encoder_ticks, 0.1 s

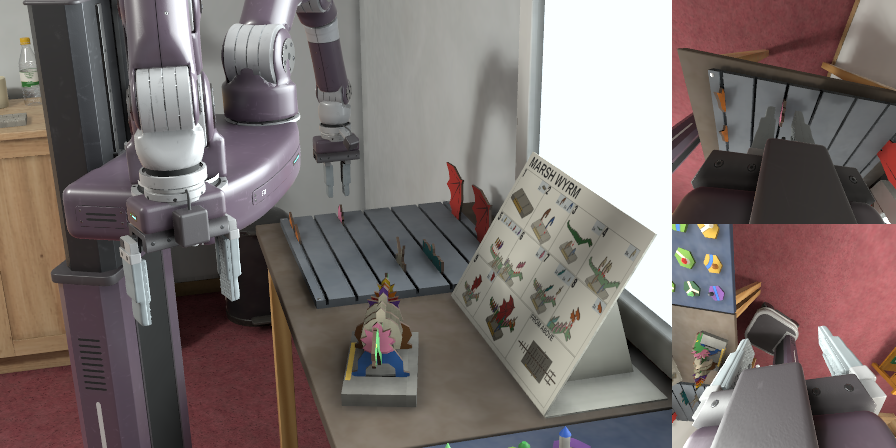R joints 67 15 0 137 0 27 -23, 165 -439 288, 0 0 -100, -71 -71 0, 94. L joints 86 44 46 66 0 24 29, 87 602 64, 0 1 -100, 91 42 0, 26. Torso joints 763. Base. Camera 553 -1306 719, -23 91 -35, 97 23 -4
2814,2220,2053,3612,2051,2353,1790,94,3029,2549,2571,2794,2043,2323,2379,26,763,0,0,2048

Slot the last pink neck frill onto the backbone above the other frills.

2814,2220,2053,3612,2051,2354,1790,94,3029,2557,2570,2789,2043,2321,2379,26,763,0,0,2048
